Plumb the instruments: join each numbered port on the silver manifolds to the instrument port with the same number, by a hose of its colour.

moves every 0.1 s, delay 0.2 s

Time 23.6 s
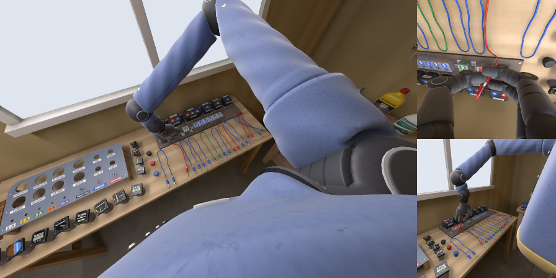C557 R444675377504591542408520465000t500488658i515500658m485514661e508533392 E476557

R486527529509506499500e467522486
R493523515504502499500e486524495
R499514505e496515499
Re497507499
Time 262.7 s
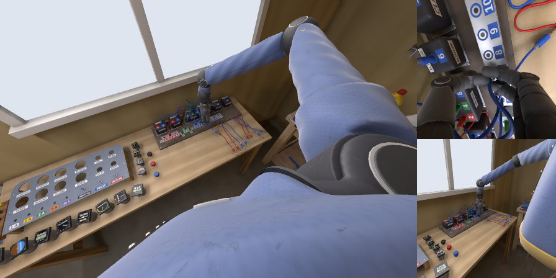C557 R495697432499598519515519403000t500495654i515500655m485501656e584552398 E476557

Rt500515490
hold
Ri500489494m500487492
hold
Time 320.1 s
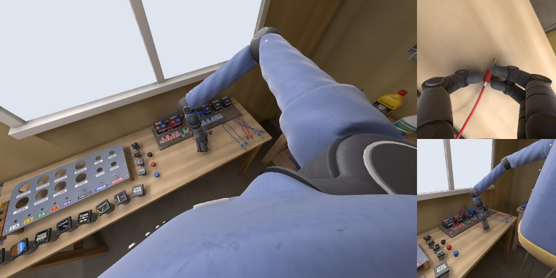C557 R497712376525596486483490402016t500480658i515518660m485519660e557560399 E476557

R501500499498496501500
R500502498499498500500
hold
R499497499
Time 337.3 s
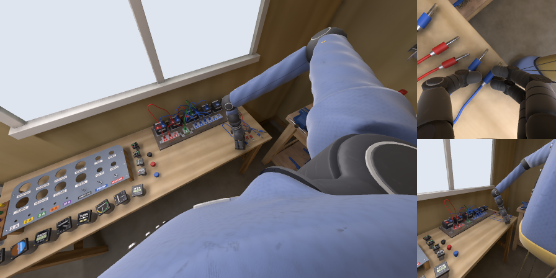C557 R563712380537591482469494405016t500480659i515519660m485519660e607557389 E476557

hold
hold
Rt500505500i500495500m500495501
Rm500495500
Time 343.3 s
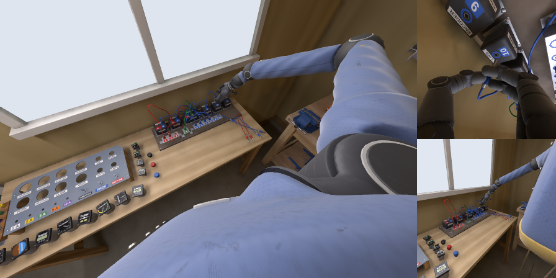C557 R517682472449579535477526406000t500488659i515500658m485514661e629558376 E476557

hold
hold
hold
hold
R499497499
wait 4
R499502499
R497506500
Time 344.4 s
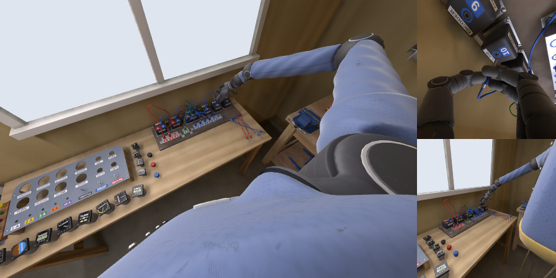C557 R517682472449579535477526406000t500488659i515500658m485514661e629558376 E476557

R496508501
R496508501
R497508501
R497507501
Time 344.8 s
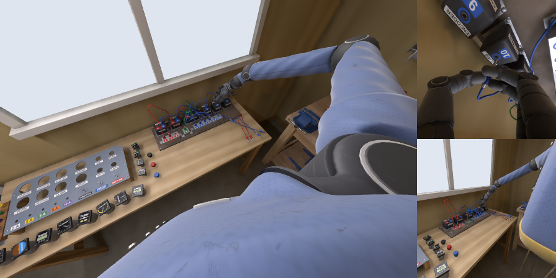C557 R516685473449579535477526406000t500488659i515500658m485514661e628559377 E476557

R496505500
R495503500
R495502500e492502505
R496501500
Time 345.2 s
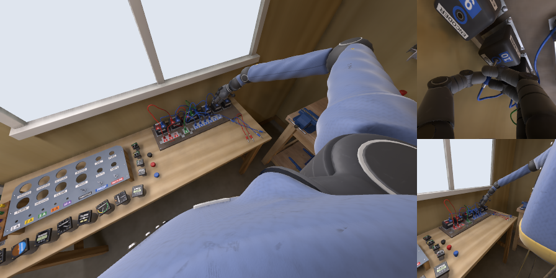C557 R515688474449579534477526406000t500488659i515500658m485514661e625561378 E476557

R497500499
R499499498
R500500498
hold
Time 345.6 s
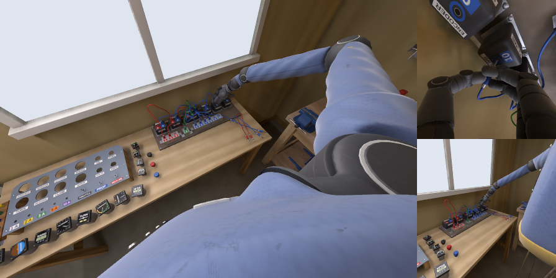C557 R514689474449579535477526406000t500488659i515500658m485514661e624560380 E476557

R502498497
R505496495
R507495494
R507496494t500504497i500501500m500494497
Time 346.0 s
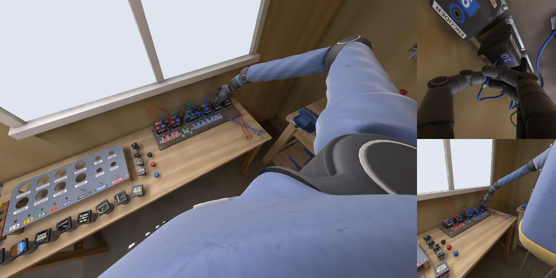C557 R514689474449579535477526406000t500488659i515500658m485514661e624560379 E476557

R507498495
R506499495
R505500496
R504500496
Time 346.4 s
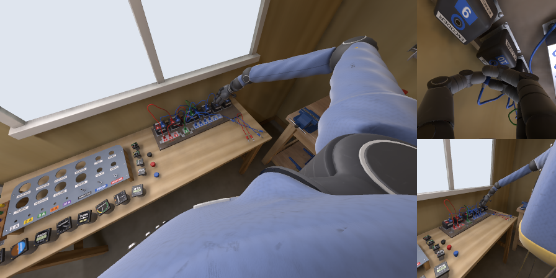C557 R517688472449579535477526406000t500487659i515501658m485514661e627560378 E476557

hold
Rt500506496i500499500m500492497
R500498499t500505497m500493497
hold
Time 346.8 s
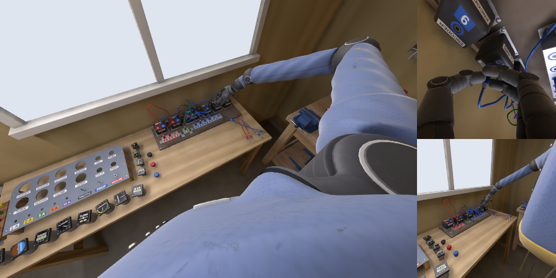C557 R519688471449579535477526406000t500487659i515501658m485515661e629560377 E476557

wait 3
Rt500506496i500499499m500492496
R500500499t500509495i500496498m500489495
R500502499t500510494i500496497m500488494
R500504498t500511493i500495497m500487494
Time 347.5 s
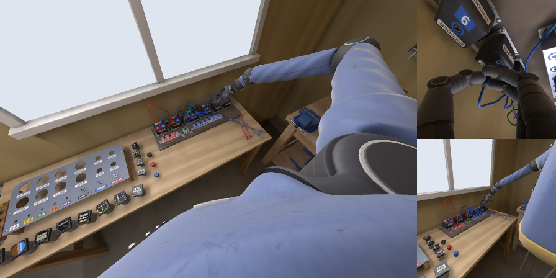C557 R519688471449579535477526406000t500487659i515501658m485515662e629560377 E476557

R500506498500500500500t500513491i500494496m500485492
R500507499t500515490i500493495m500484491
R500507499t500516489i500492495m500482491
R501507498t500518488i500491494m500481490
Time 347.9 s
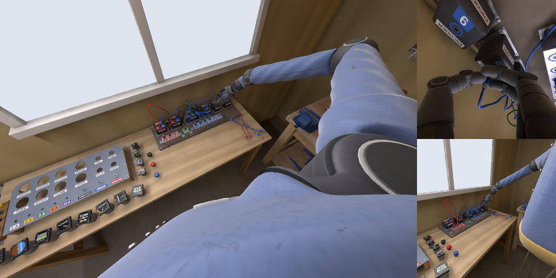C557 R518690471449579535477526406000t500488659i515499657m485515661e628561377 E476557

R500506498499500499500t500520486i500490493m500479488
R500506497497500495500
R500508497494500491500i500490493
R500509498493500488500
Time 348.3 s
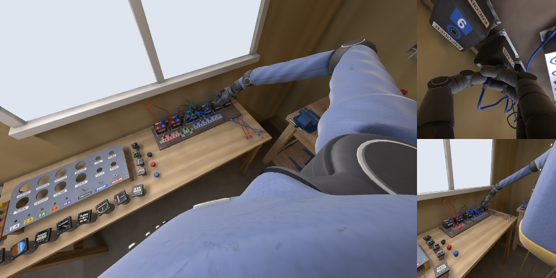C557 R518691472449579535476526406000t500489658i515498657m485515661e628562377 E476557

R501510497492500488500
R501510497492500488500
R502512497493500489500
R503513496495500492500
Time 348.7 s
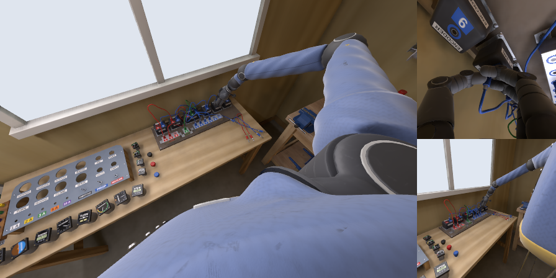C557 R518692472459587528479521404000t500489657i515497656m485515661e620559383 E476557

R503515496
R503515497
R503512497500500499500
R501515497
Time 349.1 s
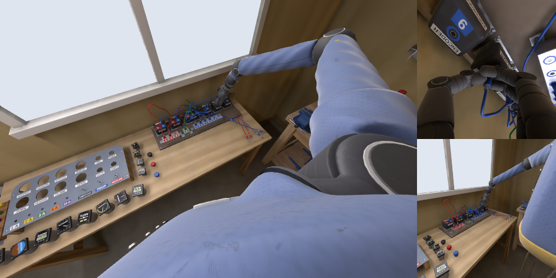C557 R519694472467592522481516403000t500489657i515497656m485514660e613557387 E476557

R501516497
R501516497500500499500
hold
R499499500501500500500
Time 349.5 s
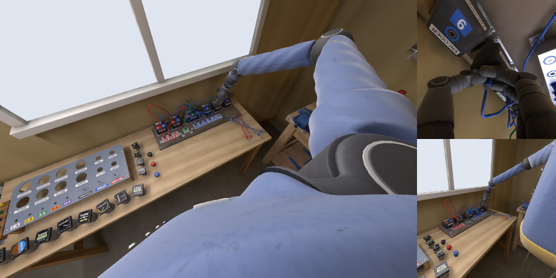C557 R518695473468592521481515403000t500489657i515497655m485514660e611558388 E476557

hold
R499500499
hold
hold
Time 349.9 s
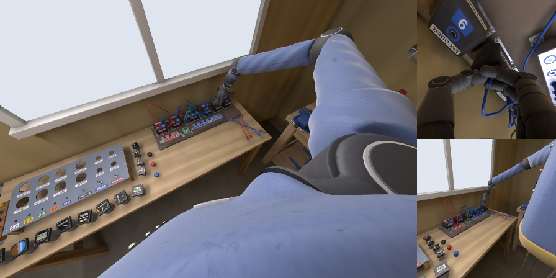C557 R518694472468593520481515403000t500490657i515497656m485515661e611557387 E476557

R499499498t500510494i500495497m500488495
R499498498t500501500i500499500m500498500
R499498498t500499500i500501500m500501500
R499497498t500498499i500502499m500502499
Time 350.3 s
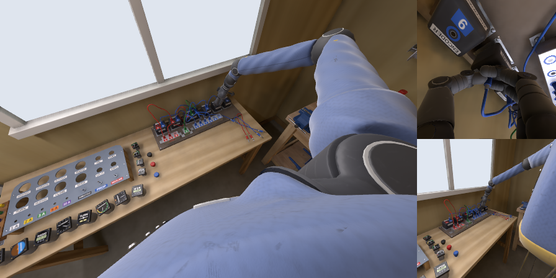C557 R518694472468592521481515403000t500490657i515497656m485515661e612557387 E476557

R498495498501498497500t500497499i500504499m500503499
R498492498501496492500t500494500i500511501m500505499
R497488497503495487500t500495501i500515503
R497485496504494484500i500513503m500501500
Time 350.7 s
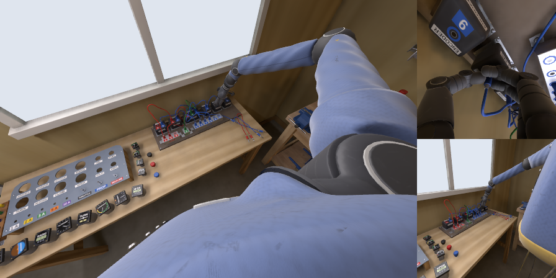C557 R518694471469593521482516403000t500487657i515500656m485518661e612557386 E476557

R497484496504494483500i500508503m500497500
R498485496504494483500i500504502m500496500e467483513
R498488497504495486500e471486511
R499491498503497490500t500499500i500502500
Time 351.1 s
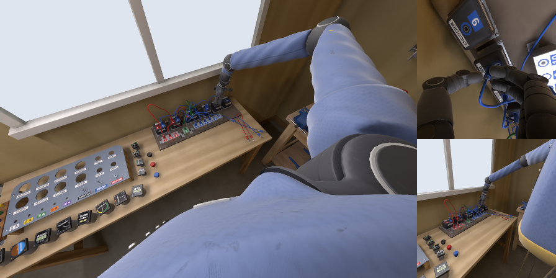C557 R518689471486596524494523403013t500482658i515515659m485520661e603550390 E476557

R500495498
R500497498501500498500
hold
hold
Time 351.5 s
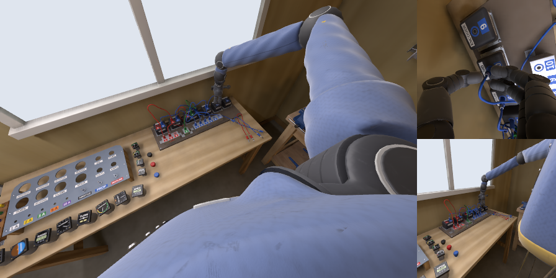C557 R518686470498596528502528404014t500481658i515517660m485518660e596545393 E476557

R498498499t500504501i500496500m500495500
R498498501t500505501i500495500
R498499503499500499500i500495500m500494499
R499500503t500504500i500495500m500494500
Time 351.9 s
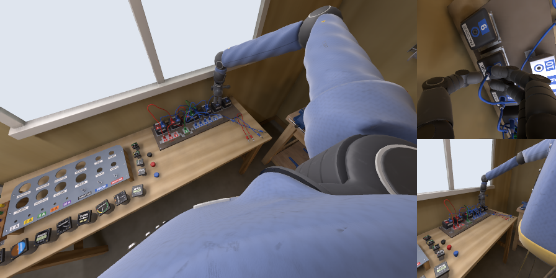C557 R518686470499596528502528404013t500482658i515517660m485517660e595545393 E476557

R498499504t500504500i500495500m500495500
R499499502t500504500i500495500m500495500
R499499501t500504500i500495500m500495500
R499501500t500500499i500499500m500499500
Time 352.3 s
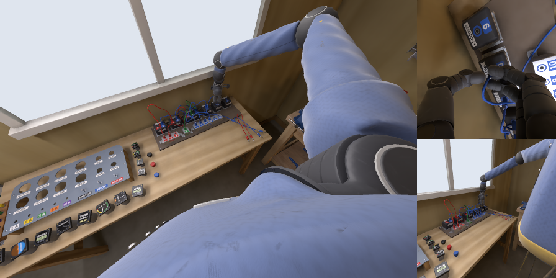C557 R518686472500596527502527404000t500487659i515511660m485509660e593545394 E476557

R499502500t500505496i500496497m500496497
R499503499t500512492i500491494m500491494
R500504498t500518488i500485491m500486491
R500504498t500513491i500489494m500488493
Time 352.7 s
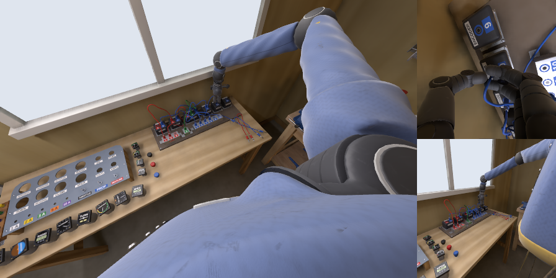C557 R518687473500596527502527404000t500491658i515506659m485506660e592546394 E476557

R500504498t500515489i500487492m500486491
R499504498m500486492
R499505498t500515490
R499506497
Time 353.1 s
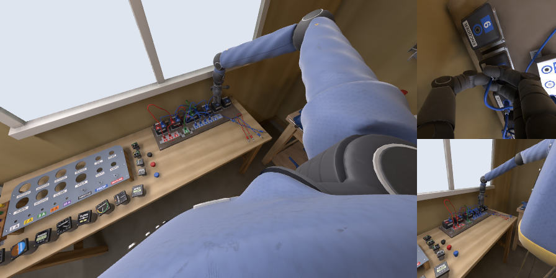C557 R518689473500596527502527404000t500495655i515503657m485501657e592547394 E476557

R500507497i500488493
R500509498
R500511498
hold
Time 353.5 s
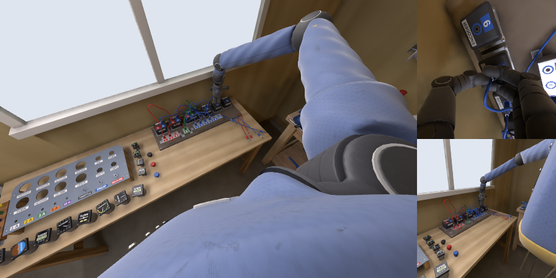C557 R517690474500596527502527404000t500495655i515502656m485500657e591548395 E476557

hold
R501505497501500499500t500512493i500491496m500492495
R501502496t500502498i500501500m500502499
R501501495t500490503i500512503m500514503
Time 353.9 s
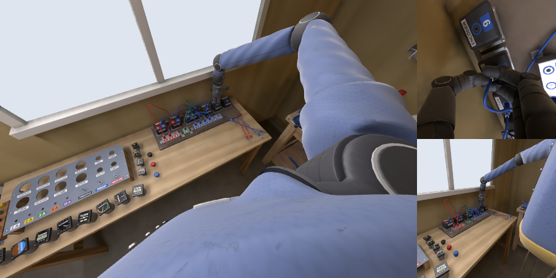C557 R517691474499596527502527404000t500495655i515502656m485500656e591549395 E476557

R500501493t500486504i500516504m500516503
R500499491t500487504i500516504m500517504
R501497490i500515505m500516505
R506489491500500501500
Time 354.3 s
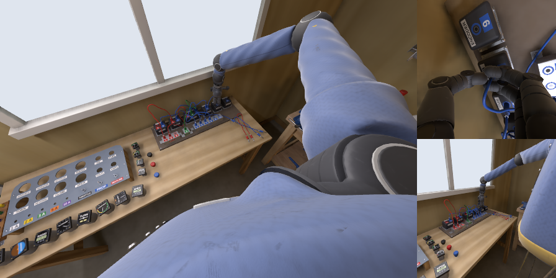C557 R518690473500596527502527404000t500487657i515507656m485507656e592548394 E476557

R512476491498500503500i500502501m500502501
R523465486494499509500i500498500m500498500
R532460481490499513500
R539471473488503509500
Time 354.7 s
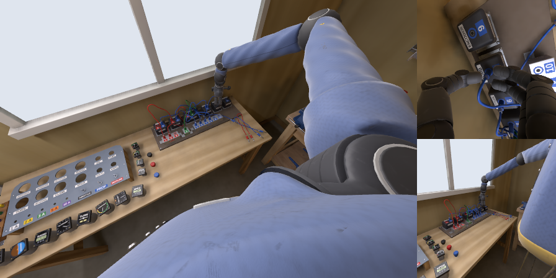C557 R520688470499596527502527404018t500480658i515521661m485521661e598546392 E476557

R538489466488507501500e526494487
R532512461488511489500e494498503
R528527460489513480500e470504515
R525534460489514475500e454512523
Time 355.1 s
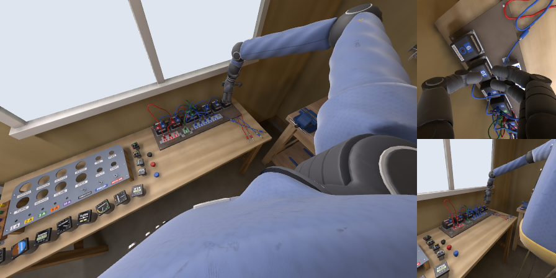C557 R534676459488599513496512401016t500480658i515519660m485519660e617541384 E476557

R526537461489515475500e447519523
R522543467490513480500
R517550475493509485500
R509542486496505491500
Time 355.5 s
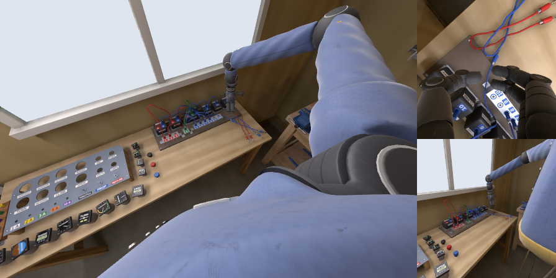C557 R547689442519598497478501403016t500480658i515519660m485519660e604545390 E476557

R503530494
R499515498
hold
R499498499
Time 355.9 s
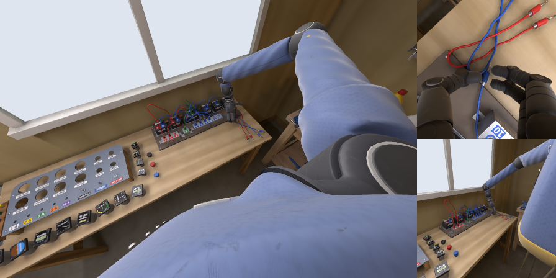C557 R552706435531594488469498405016t500480658i515519660m485519660e591556394 E476557

hold
hold
hold
R500499499
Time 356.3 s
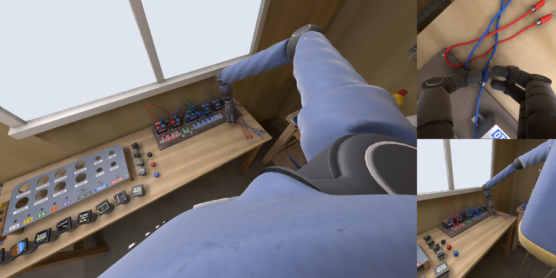C557 R552708436532594488469498405016t500480658i515519660m485519660e591557394 E476557

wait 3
R500499500
R499499502500500502500
R499500503
R499502501
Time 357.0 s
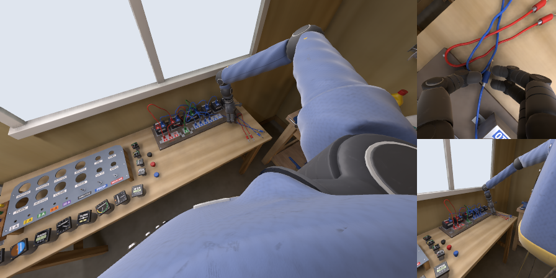C557 R552708436531594488469498405016t500480658i515519660m485519660e591557394 E476557

R499504499
R499504498
R500504499
R500503499e496504500
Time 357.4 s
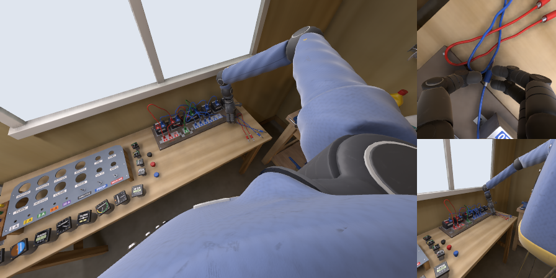C557 R552710437530595488469497405016t500480658i515519660m485519660e591558394 E476557

R499498498e498503500
R499497498
Rt500499501
hold
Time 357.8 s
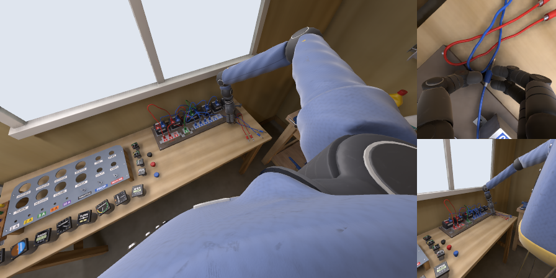C557 R552710437530595488469498405016t500480658i515519660m485519660e590559394 E476557

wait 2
Rt500503501i500495500m500495500
Rt500505501
Rt500505500i500495500m500495500
Rt500504500i500494500m500500499
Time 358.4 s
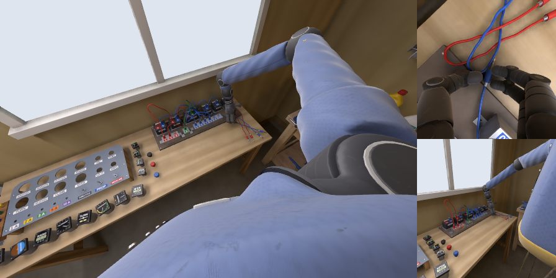C557 R552710437530595488469498405012t500482659i515516660m485517660e590559394 E476557

Rt500504499
Rt500504500i500494500
Rt500499500i500494500
Ri500494500
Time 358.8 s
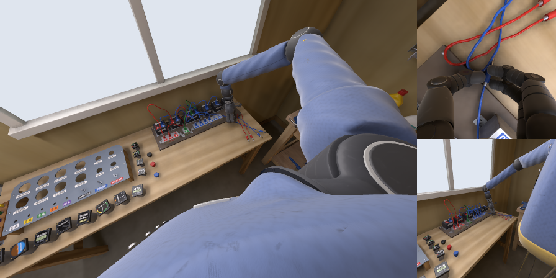C557 R552710437530595488469498405004t500487659i515510660m485516660e590559394 E476557

Rt500502499i500499499m500499500
Rt500506497i500498498m500496499
Rt500509495i500496496m500494497
Rt500510494i500495496m500492496
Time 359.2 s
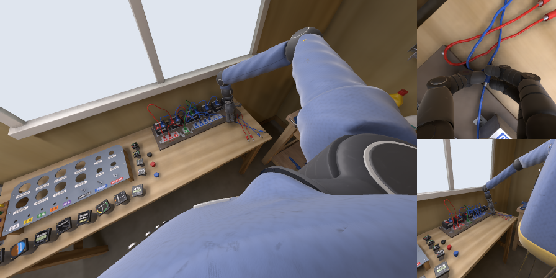C557 R552710437530595488469498405001t500487659i515505660m485516660e590559394 E476557

R500499499m500491496
Ri500497499
hold
hold
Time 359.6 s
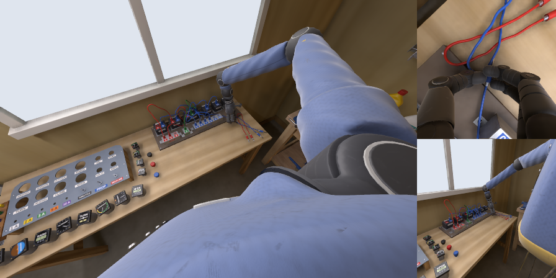C557 R552711437530595488469497405000t500489658i515502657m485518661e590559394 E476557

hold
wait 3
R494493493504501505500
R488485488507501510500
R488474484510501514500e551479483
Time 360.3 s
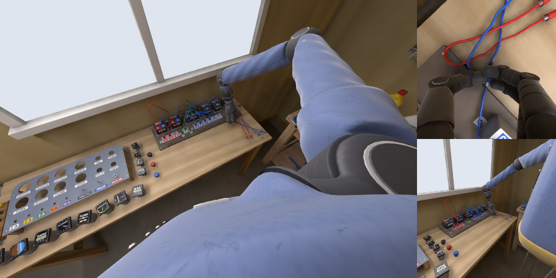C557 R552710437529595488469498405000t500489658i515502658m485518661e591559394 E476557

R487466485512501517500e561477476
R488461486514502519500e568483468
R489460488514502519500e570490462
R486458494515502520500e566493459
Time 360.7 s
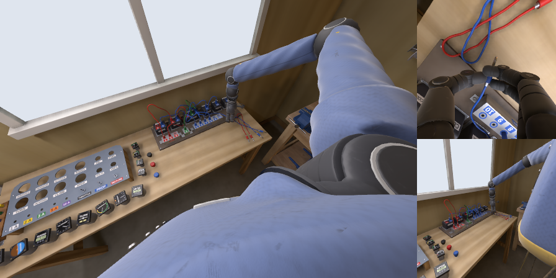C557 R546700432509600503467506406000t500490658i515502658m485518661e611550387 E476557

R479463500516502521500e557501460
R472464508517503522500
R466469513518503522500
R465480519517503520500
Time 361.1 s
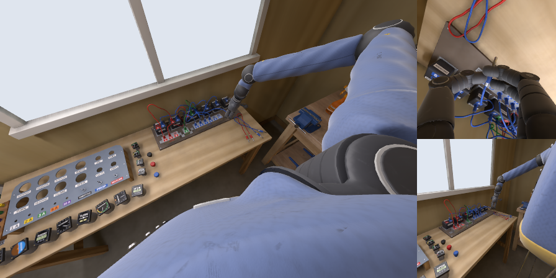C557 R538685432482595525461517409000t500490658i515502658m485518661e636548372 E476557

R469502523514503516500
R475520522510502511500
R484525516e488515510
R492518509
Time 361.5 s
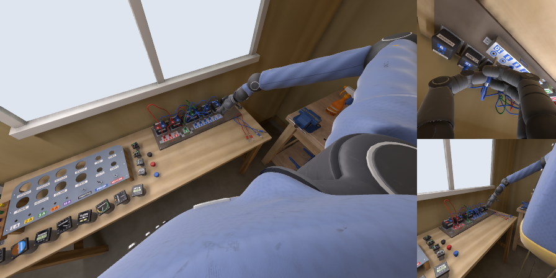C557 R524681441463581545452525416000t500490658i515502658m485518661e644553366 E476557

R497507503
R499501499501500501500
R500498498
hold
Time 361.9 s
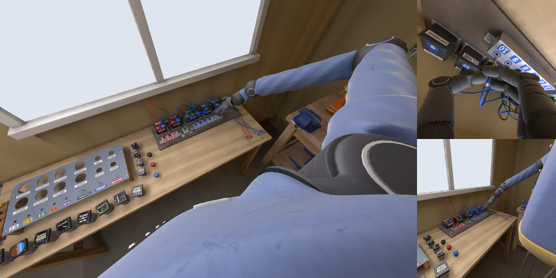C557 R521687444461579547451526417000t500490658i515502658m485518661e640557368 E476557

hold
hold
R498499499
R498499499
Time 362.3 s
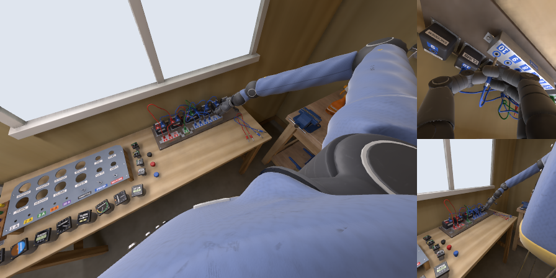C557 R521687444460578547451526417000t500490658i515502658m485518661e640557368 E476557

hold
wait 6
R500498498
hold
R500497498
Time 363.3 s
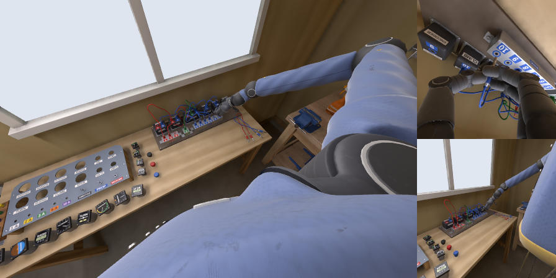C557 R521687444460578547451526417000t500490658i515502658m485518661e640557369 E476557

hold
hold
R498502500
R497505501
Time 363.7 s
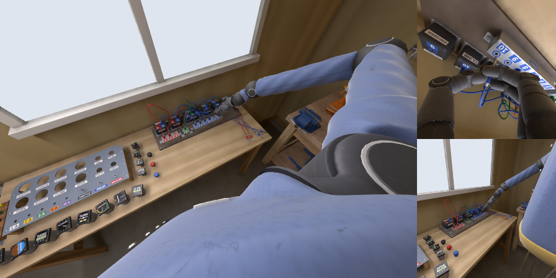C557 R521687444460578548451526417000t500490658i515502658m485518661e640557368 E476557

R496507502
R496506502
R496506501
R497506501
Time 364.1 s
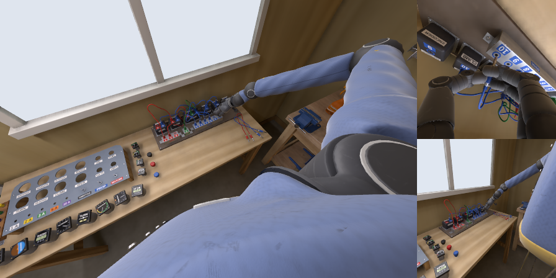C557 R520689445460578547451526417000t500490658i515502658m485518661e639558370 E476557

R496505501
R496503501
R496502501
R497501501
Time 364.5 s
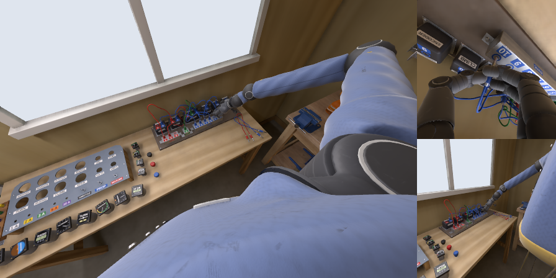C557 R519693446460578547451526417000t500490658i515502658m485518661e637560371 E476557

hold
R499499499
R499499498
R500499498
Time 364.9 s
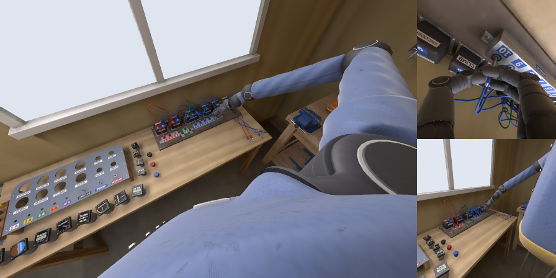C557 R518694447460578547451526417000t500490658i515502658m485518661e635561372 E476557

R502497496
R505496494
R507495493
R508496493
